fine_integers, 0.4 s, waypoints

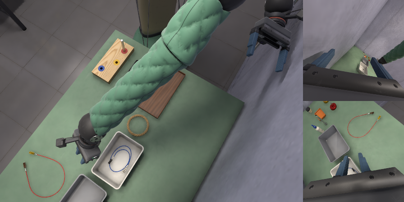R 770 -666 172, 20 -51 -84, -97 -20 -12, 30. L 728 8 375, 76 -64 -9, -57 -73 37, 110. Camera 901 -436 997, -27 10 -96, 36 93 -1
77002,-66641,17232,21210,-17946,7318,3000,72827,784,37549,18863,-3026,15043,11000

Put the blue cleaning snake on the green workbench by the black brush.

78721,-57781,10258,24335,-13094,7524,3000,72824,970,37602,18846,-3030,15048,11000
